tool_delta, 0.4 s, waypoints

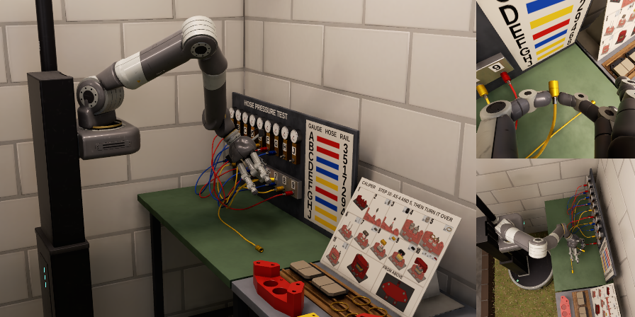R 96 627 2086, 63 75 -18, -21 -5 -98, 9, tips 0 -19 159, 30 108 169, 0 13 161, -30 109 169. Base. Camera 830, 0 26 97, 100 1 0

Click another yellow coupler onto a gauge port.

R528451469525499477491t500513492i500498501m500480488r500499500 B500500500
